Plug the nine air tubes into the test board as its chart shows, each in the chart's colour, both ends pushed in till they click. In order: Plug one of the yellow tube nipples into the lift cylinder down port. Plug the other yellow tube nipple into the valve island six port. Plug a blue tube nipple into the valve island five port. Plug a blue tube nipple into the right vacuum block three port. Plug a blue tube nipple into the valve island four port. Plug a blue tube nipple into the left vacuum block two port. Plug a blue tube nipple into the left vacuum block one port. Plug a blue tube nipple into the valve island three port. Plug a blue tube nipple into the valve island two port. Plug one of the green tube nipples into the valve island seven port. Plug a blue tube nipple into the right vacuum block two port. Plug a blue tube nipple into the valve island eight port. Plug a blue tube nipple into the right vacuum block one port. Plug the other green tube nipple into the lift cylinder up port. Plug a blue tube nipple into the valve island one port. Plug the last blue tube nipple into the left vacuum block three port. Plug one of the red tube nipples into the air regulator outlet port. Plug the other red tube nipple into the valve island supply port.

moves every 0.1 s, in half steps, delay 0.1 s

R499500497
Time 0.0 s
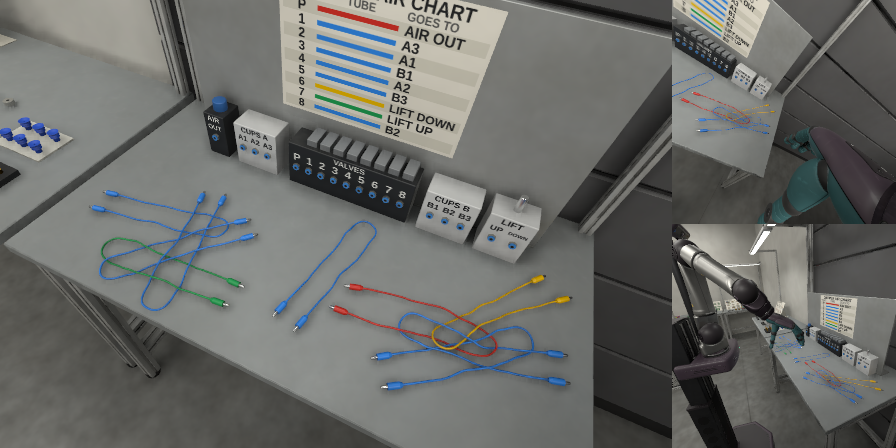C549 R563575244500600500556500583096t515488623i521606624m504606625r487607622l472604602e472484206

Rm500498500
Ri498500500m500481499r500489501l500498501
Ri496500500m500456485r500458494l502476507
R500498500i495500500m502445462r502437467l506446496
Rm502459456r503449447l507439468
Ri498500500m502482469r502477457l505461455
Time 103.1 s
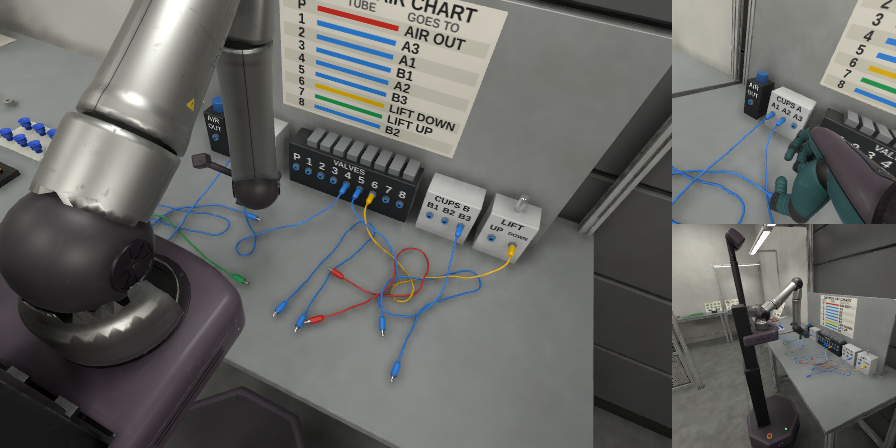C549 R459655402464592517511486598013t517527607i517567608m507543574r490540566l479539560e476525369

R523504455493448502500e542500479
R526504454493448502500
R527504452494448500500
R525504452494448500500
R525504450494448500500
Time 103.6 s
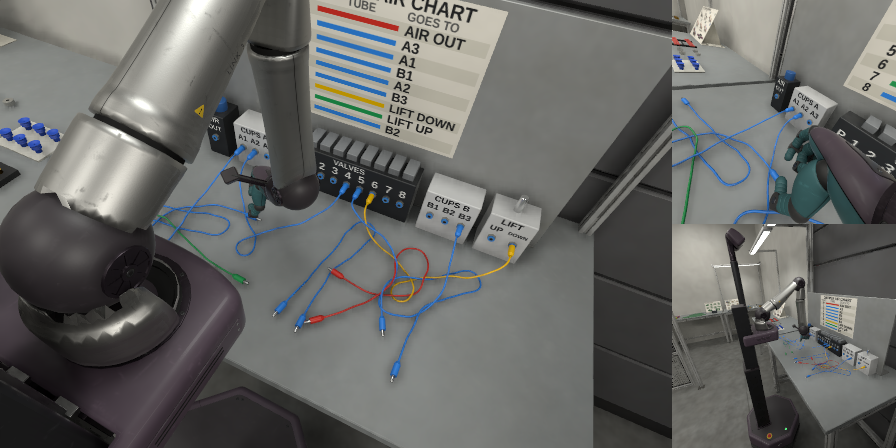C549 R464656393461592500477490597013t517527607i517567608m507543574r490540566l479539560e483526366

R527506446492448499500
R528506442493450497500
R532506437493450497500
R534506434494450498500
R539508425494448498500
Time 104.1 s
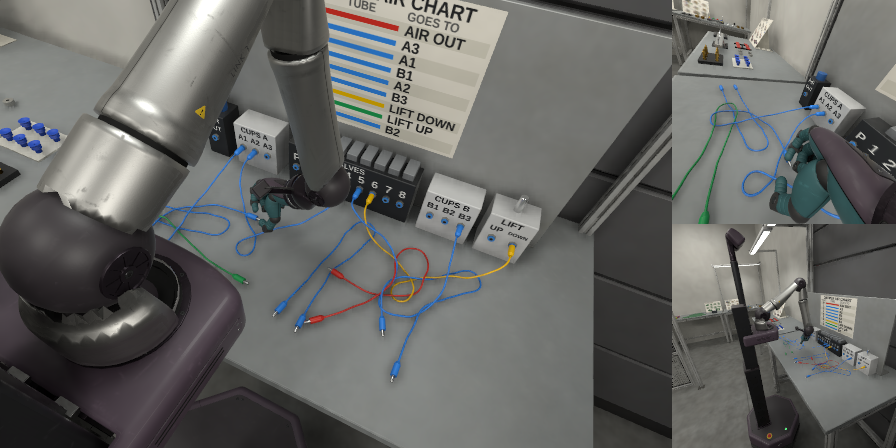C549 R469657382465592485448494586013t517527607i517567608m507543574r490540566l479539560e484528367

R542510416494448498500
R551516399495450496500
R556524386495456496500
R560534380495464496500
R557544383496474499500
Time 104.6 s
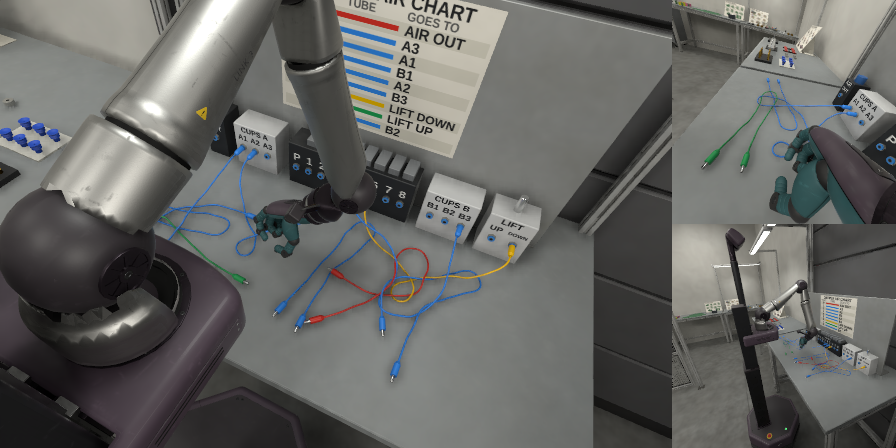C549 R478660364474592472423498564013t517527607i517567608m507543574r490540566l479539560e488533368

R546550402498484499500
R533552425498492499500
R518538453
R509522476
hold
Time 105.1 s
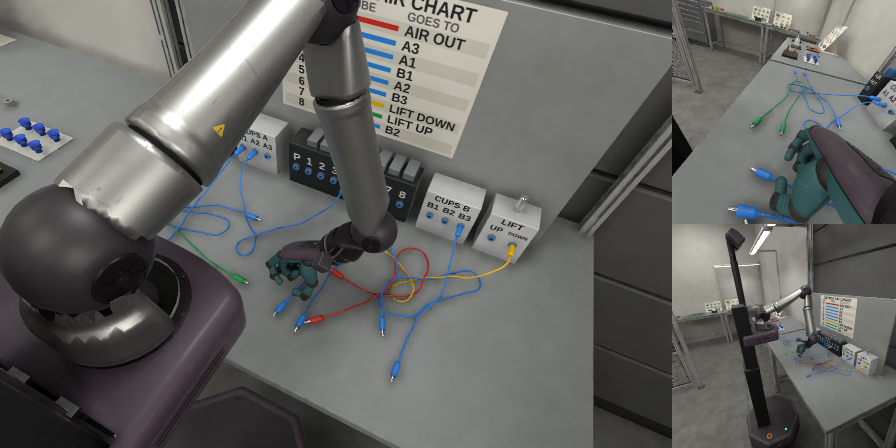C549 R486669347477592468418500557013t517527607i517567608m507543574r490540566l479539560e496542367

hold
hold
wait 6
R493508491
R486516482
R480528473
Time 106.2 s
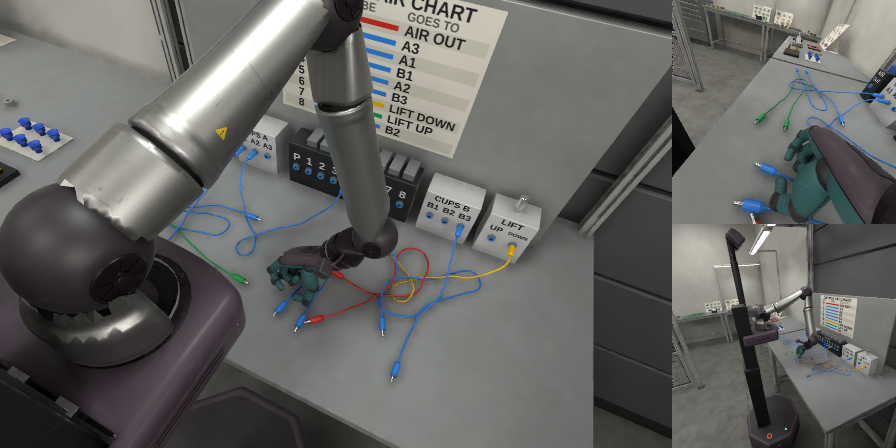C549 R485671346478592468418500557013t517527607i517567608m507543574r490540566l479539560e496543367

R481536471
R485538477
R490532488
R496522494t500499500
R498514495
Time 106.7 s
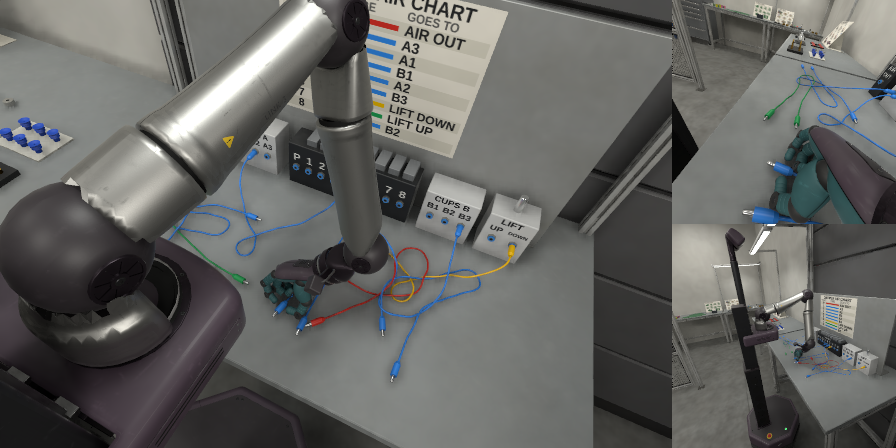C549 R483677343478592468418500557013t518527606i518567607m507543574r490540566l479539560e499548367

hold
Rt499499501
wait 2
Rt500504501i500496501
hold
Ri500496501
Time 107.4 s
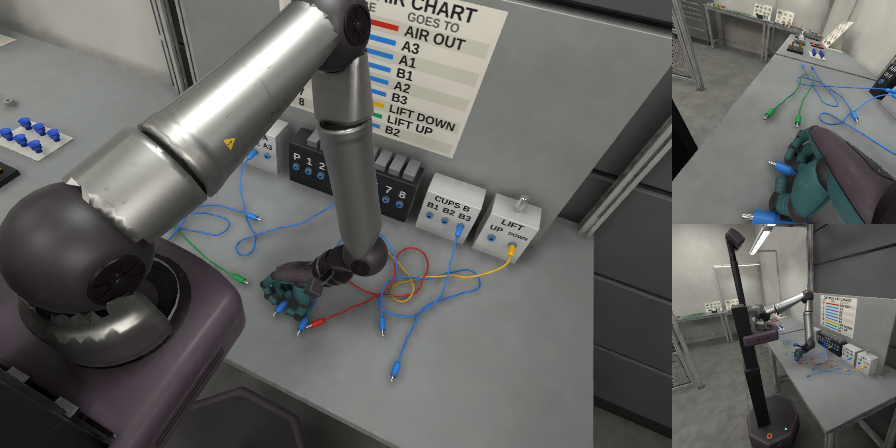C549 R483677343478592468418500557009t518530606i518564607m507543574r490540566l479539560e499548367

Rt499503501i500496501
Ri500496501
Rt499498500i500495500
Rt499496500i501495500
Ri500495500
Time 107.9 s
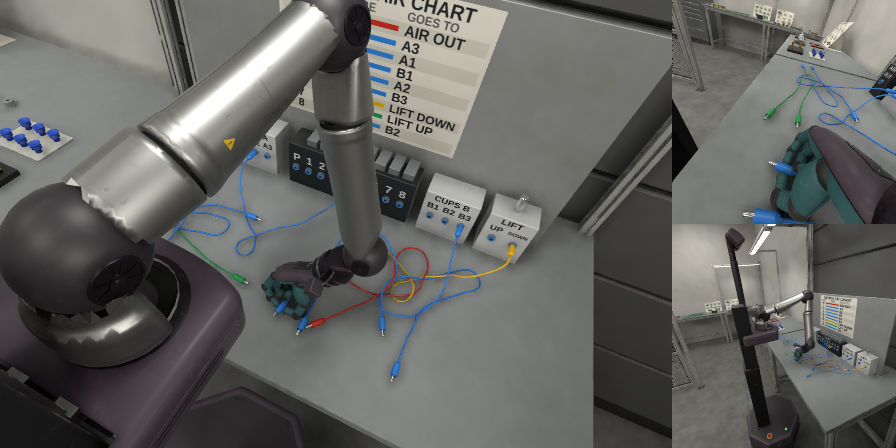C549 R482677343477592468418500557005t518530605i519558607m507543574r490540566l479539560e499549367

Ri500496501
Ri500496501
Ri500501501
Rt500505499i501496498m500500499r500500499l500500499
Rt501512496i502491494m500500497r500500497l500500497
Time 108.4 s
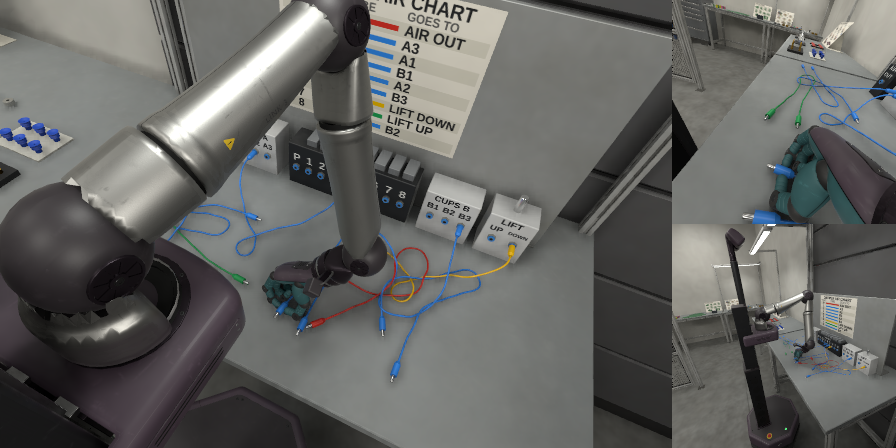C549 R483677343478592468418500557005t518530605i519555607m507543574r490540566l479539559e499549367

Rt501516494i503487492
Rt500513494m500500497r500500497
Rt500514493i503485491m500500497r500500497l501501497
Rm500500497
Rm500500497r500500497
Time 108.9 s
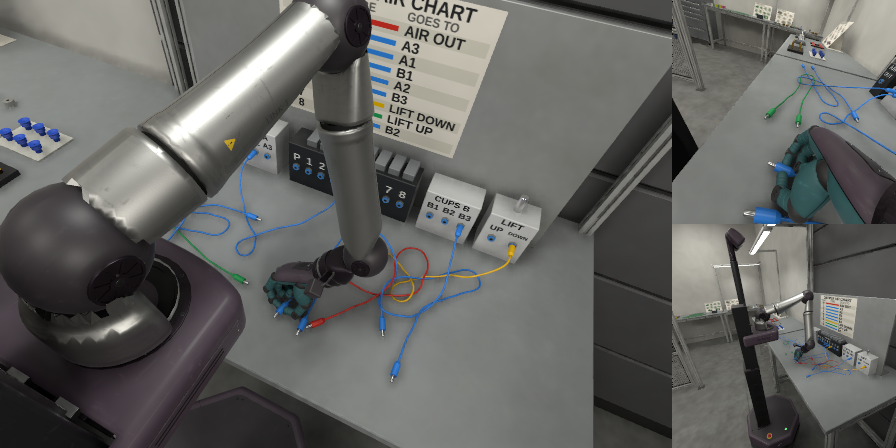C549 R483677343478592468418500557001t519534606i519555607m507544568r490540561l479540555e499549367

Rm500500497r500500497l500500498
hold
R498504499m500500497r500501497l500500498
R498502499
R499488502
R500464506m500501498r499501499l500501499
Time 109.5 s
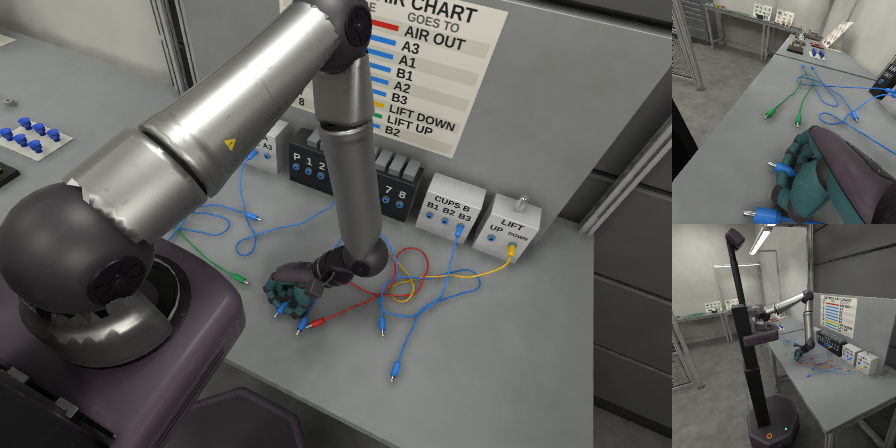C549 R483677343478592468418500557000t519534606i519555607m507544564r490541557l479540552e499548367

R504434517500504500500
R511406534502512501500t500509495i502487493r500501499l500501499
R517400551501522503500t500504497i502491496m500501499r500501499l500501499e472410477
R521414568503534503500
R522438572504544506500t500506496i500490494r500501500
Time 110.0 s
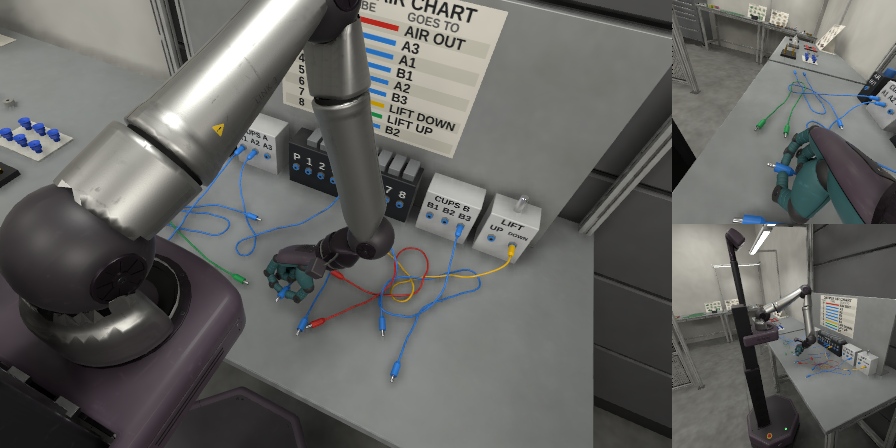C549 R485663349475592470422499562001t518534606i521556608m507545562r490542556l478541551e494534364

R523460570504548506500t500508495i500488493
R522474562504550506500t501506496i501490494
R520482555505552504500t501505496i502491495
R516488549507552505500t500504497
R514492544507552503500
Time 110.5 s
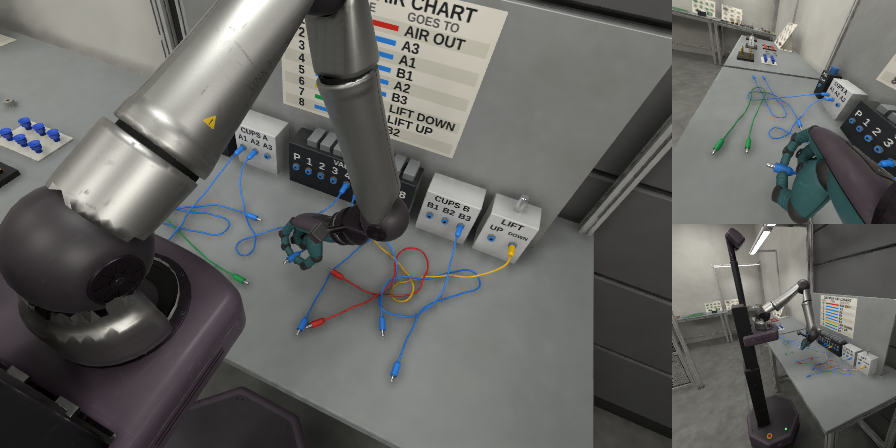C549 R489656363464592484449495586002t518534606i520556608m507545562r490543556l478542550e496529360

R512494541507552503500
R514494537508552501500
R513496535506552500500
R511496534506552500500
R510498531506550500500
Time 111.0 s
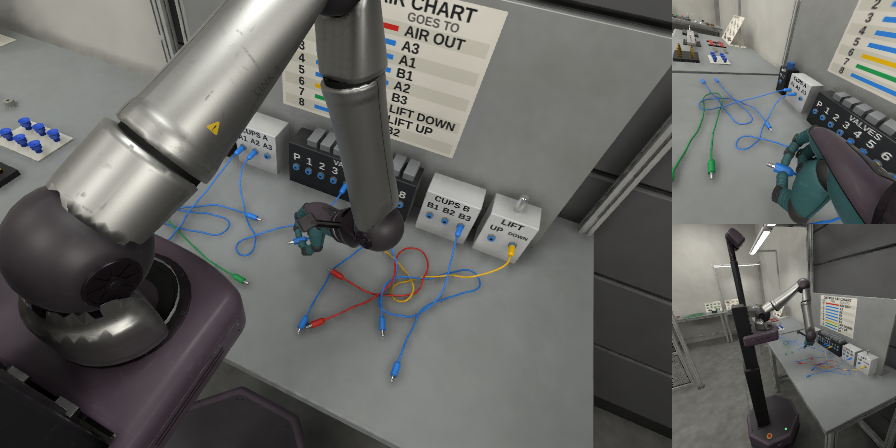C549 R491655372460592502482490598002t518534606i520556608m507545562r490543556l478542550e499528356

R510498531508550501500
R510498530508550501500
R508498529507552498500
R508498529507552498500
R507498528507552498500
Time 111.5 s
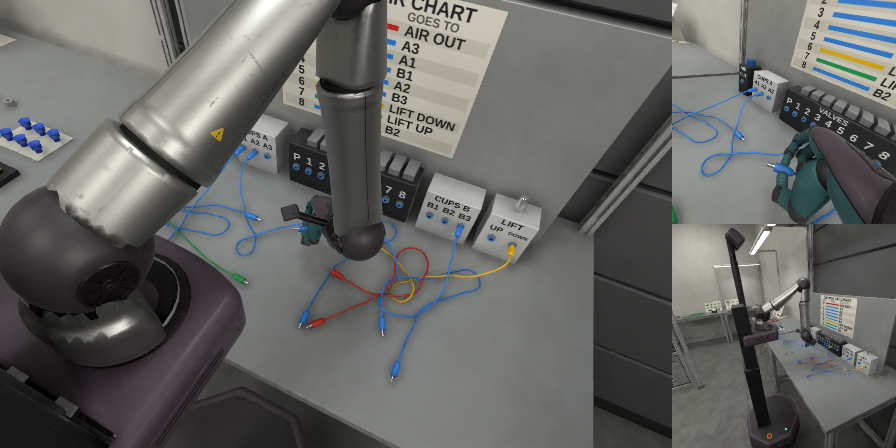C549 R493655378462591518512486598002t518534606i520556608m507545562r490543556l478542550e501527353

R507498526507552498500
R508498524507552498500
R506498524506550496500
R506500524506550496500
R506500524506552496500
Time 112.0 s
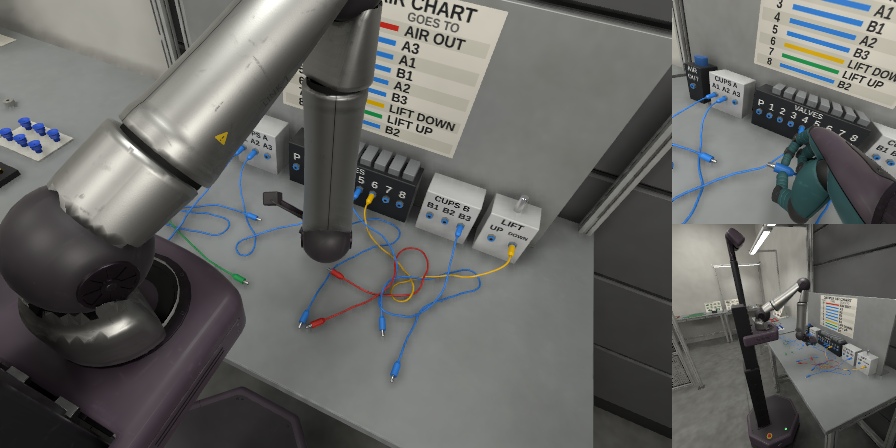C549 R495654384472590533545481587002t518534606i520556608m507545562r490543556l478542550e501528355

R505500526506552496500
R508498524504552495500t501505496
R506498524504552495500
R506500524504552495500
R504502523504552495500
